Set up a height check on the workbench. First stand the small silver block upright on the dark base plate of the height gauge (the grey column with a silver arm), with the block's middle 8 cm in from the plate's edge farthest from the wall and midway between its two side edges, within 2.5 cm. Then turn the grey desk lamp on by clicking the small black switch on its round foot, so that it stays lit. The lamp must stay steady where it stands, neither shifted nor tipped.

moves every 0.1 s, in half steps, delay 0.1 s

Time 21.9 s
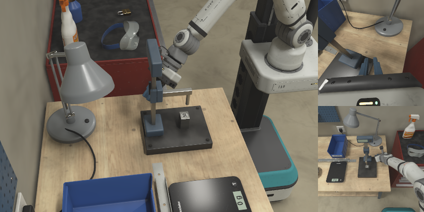C544 R494708479442568455442504581012e593611539

R391514498493494513500
R391514496493494513494
R397512495493496513500
R409510495493496513500
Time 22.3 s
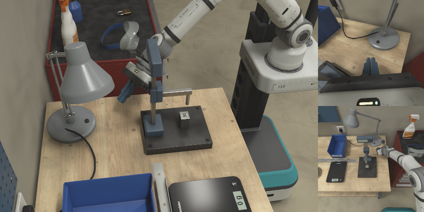C544 R471711479440561449437503577000e577624538

R436506496496498511500
R458504496
R481500494499500504500
R491500496
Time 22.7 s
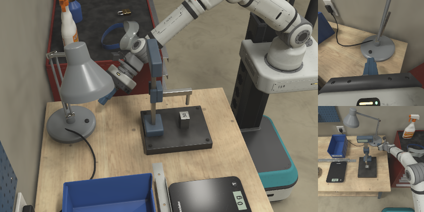C544 R456713479437556446435500576000e568634538

hold
hold
hold
hold
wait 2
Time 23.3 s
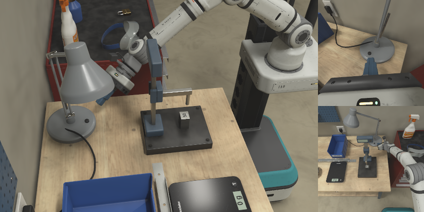C544 R455713478436555446435500576000e568635537

R502500498
hold
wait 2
R491502492
R481506480
